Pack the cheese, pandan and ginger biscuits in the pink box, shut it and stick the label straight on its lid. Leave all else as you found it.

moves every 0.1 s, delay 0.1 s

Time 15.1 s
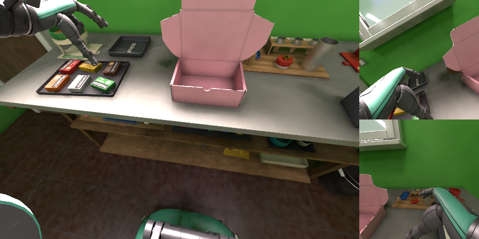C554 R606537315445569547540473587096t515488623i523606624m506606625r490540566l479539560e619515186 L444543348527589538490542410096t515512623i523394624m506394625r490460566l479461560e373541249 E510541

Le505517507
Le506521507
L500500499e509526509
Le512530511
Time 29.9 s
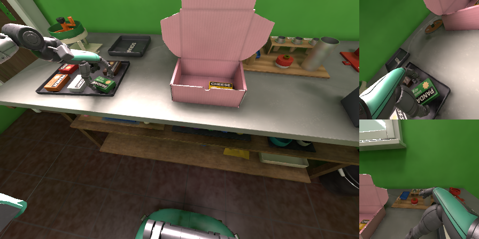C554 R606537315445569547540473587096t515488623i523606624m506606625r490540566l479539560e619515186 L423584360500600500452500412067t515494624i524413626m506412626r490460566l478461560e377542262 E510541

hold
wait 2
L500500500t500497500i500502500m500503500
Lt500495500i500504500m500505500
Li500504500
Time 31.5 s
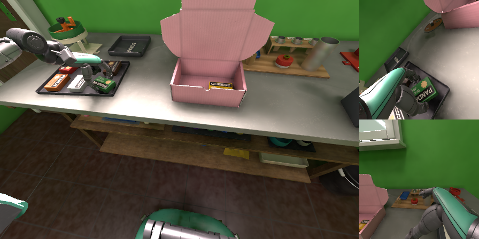C554 R606537315445569547540473587096t515488623i523606624m506606625r490540566l479539560e619515186 L423586359500600500452500412049t515487625i524423626m506424626r490460565l479461559e377542262 E510541

L500487500502500499500t500488499i499506500m500507499r500500497l501500498
L501475499504500499500r500500497l501500498
L508465497506499499500r500500497l500500498
L517460496508498498500
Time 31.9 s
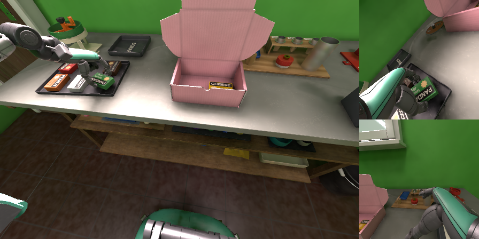C554 R606537315445569547540473588096t515488623i523606624m506606625r490540566l479539560e619515186 L423581359501600503452503412047t515485624i523423626m506424626r490460562l479461555e377541261 E510541

L530463495509496498500i500506499r500499497l500500498
L541470493509495498500
L549477492508495498500e506507512
L552481493505495498500i500505499r500499498l500499499e512514523
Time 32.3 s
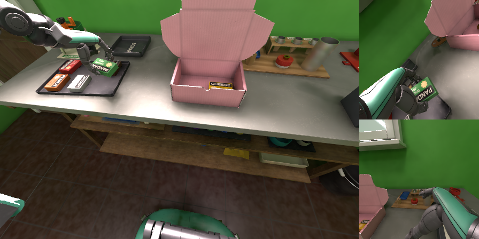C554 R606537315445569547540473587096t515488623i523606624m506606625r490540566l479539560e619515186 L435566358503599516457515411047t515486625i524424626m507424626r490460558l479461553e376538260 E510541

L554488493501494498500
L555494494497494499500
L555497495495495500500t501487498r500499499l500499499
L555499495494495500500
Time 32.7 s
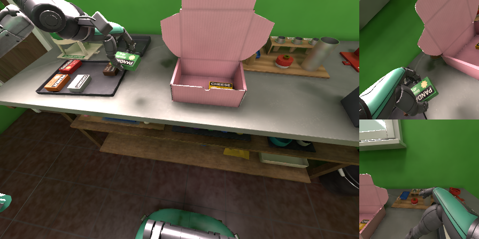C554 R606537315445569547540473587096t515488623i523606624m506606625r490540566l479539560e619515186 L457560355504598519465519408047t515486625i524424625m507424626r490459557l478460552e385547274 E510541

L555501495494495500500
L555501496495495501500t501488498r499498499l500499499
L555501497495495501500e549500534
L556501498495494501500
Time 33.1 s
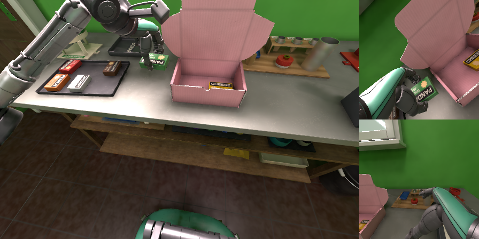C554 R606537315445569547540473587096t515488623i523606624m506606625r490540566l479539560e619515186 L480560353502599511472511405047t515485624i524424625m507424626r490458556l478459551e403552291 E510541

L555501498495494500500
L553502498495495500500
L541506498496496500500
L527509498497497500500
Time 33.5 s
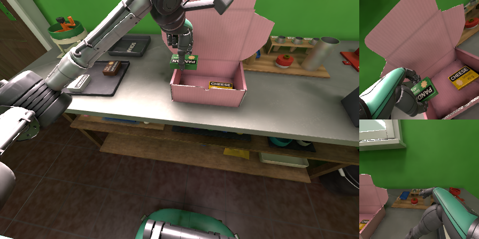C554 R606537314445569547540473587096t515488623i523606624m506606625r490540566l479539560e619515186 L504561352501600502481503402047t515485624i524424625m507424626r490457555l478458550e426551302 E510541

L513506499
L504502499500500500500
hold
hold
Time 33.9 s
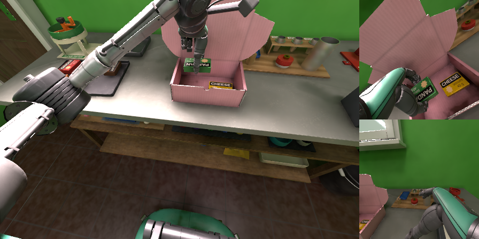C554 R606537314445569547540473587096t515488623i523606624m506606625r490540566l479539560e619515186 L511564351501600500483500401047t515485624i524424625m507424626r490457555l478458550e433551303 E510541

L500510500
L500521500
L500530500e493511495
L500534500
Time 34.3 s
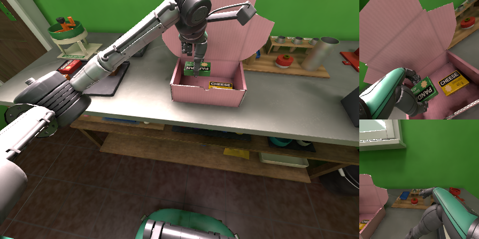C554 R606537315445569547540473587096t515488623i523606624m506606625r490540566l479539560e619515186 L511568351501600500483500401047t515485624i524424625m507424626r490457555l478458550e432553303 E510541

L500535500
L500532499
L500522499
L500512500
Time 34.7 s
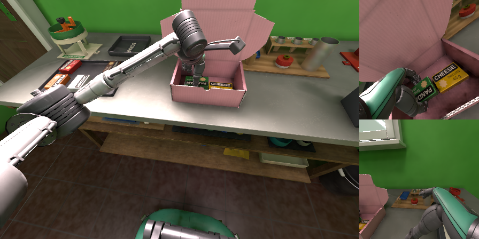C554 R606537315445569547540473588096t515488623i523606624m506606625r490540566l479539560e619515186 L512582351501600500483500401047t515485624i524424625m507424626r490457555l478458550e430559300 E510541

L500505500
hold
hold
hold
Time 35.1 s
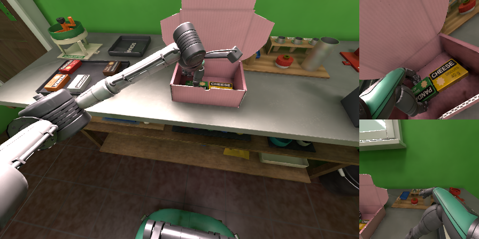C554 R606537315445569547540473587096t515488623i523606624m506606625r490540566l479539560e619515186 L512586351501600500483500401048t515486624i524423626m507424626r490457555l478458550e429561299 E510541

Lt501494500i500503500m500503500
Lt500501500i500501500m500501500
Li500499500m500499500
Lt500501500i500498500m500498500
Lt500501500i500497500m500497500
Lt500502500i500497500m500497500
Lt500507500i500492500m500491500r500502504l501502503
Lt500506500i500492500m500491499l500501503
Lt500504500m500494499r500502507l501502505
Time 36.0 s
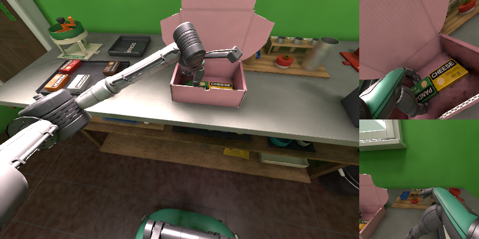C554 R606537315445569547540473587096t515488623i523606624m506606625r490540566l479539560e619515186 L512586351501600500483500401057t515490624i524418626m507419626r490457556l478459551e429561299 E510541

Lr500500504l500501503
L499492500r500500504l501502503
L499480499l501501503
L500466499r500500502
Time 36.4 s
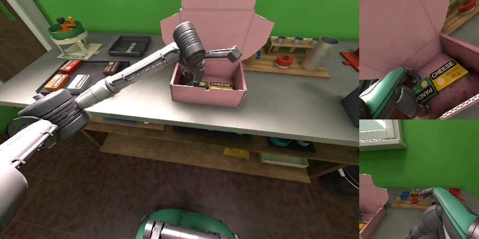C554 R606537315445569547540473588096t515488623i523606624m506606625r490540566l479539560e619515186 L512585351501600500483500401067t515494624i524413626m507413625r490459563l478461556e429560299 E510541

L499456499500499500500r500500502e506480509
L490456500500497500500l500500501e500479507
L475462501500492500500r500501501l500500501e490483503
L460474502500488500500r500501501
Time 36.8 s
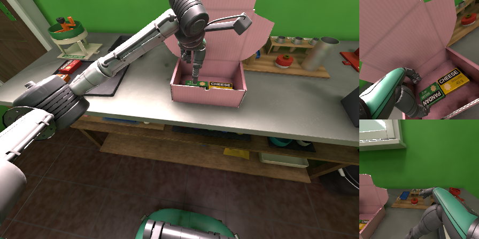C554 R606537315445569547540473587096t515488623i523606624m506606625r490540566l479539560e619515186 L510569351501600500485500401067t515494624i524413626m507413625r490459565l479461558e430554302 E510541

L450487503500485500500
L446494504500484500500
L445497505499483501500
L445497506499483501500
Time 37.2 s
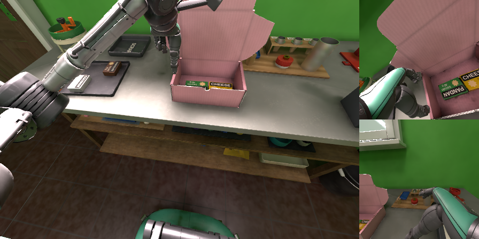C554 R606537315445569547540473588096t515488623i523606624m506606625r490540566l479539560e619515186 L490561352502600501505501400067t515494624i524413626m507413625r490460566l479461559e420552300 E510541

L446498507500483501500e471496487
L446498510500483500500e473494487
L446498513500483500500
L447499515500484501500
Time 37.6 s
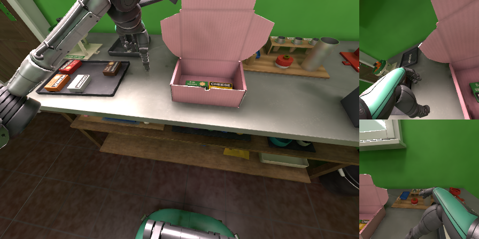C554 R606537315445569547540473588096t515488623i523606624m506606625r490540566l479539560e619515186 L467560356501600501530500405067t515494624i524413626m507413625r490460566l479461559e407550294 E510541

L448500517500484501500
L449500518500483500500
L449500518500483500500
L448500518500483501500e490492494
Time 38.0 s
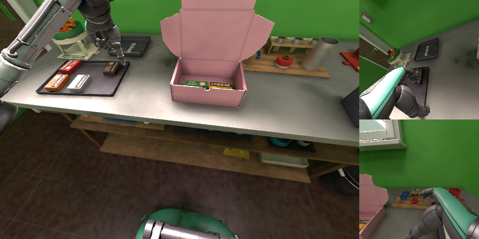C554 R606537315445569547540473587096t515488623i523606624m506606625r490540566l479539560e619515186 L445560363501600501553500415067t515494624i524413626m507413625r490460566l479461559e400549290 E510541

L448500518500483501500
L448499518500484501500
L448500518500484500500
L449501518501483501500
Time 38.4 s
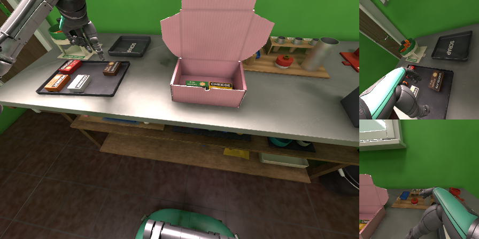C554 R606537315445569547540473587096t515488623i523606624m506606625r490540566l479539560e619515186 L422560371501600500572500430067t515494624i524413626m507413625r490460566l479461559e397546288 E510541

L449503518501483501500
L450507518500483501500
L450512518500483501500
L452518517501483501500
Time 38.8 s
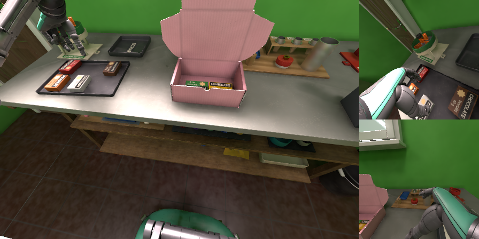C554 R606537315445569547540473587096t515488623i523606624m506606625r490540566l479539560e619515186 L400562379501600500587499451067t515494624i524413626m507413625r490460566l479461559e398544290 E510541

L453521517501483501500
L460522515501485501500
L469519512501488501500
L480513508501492501500
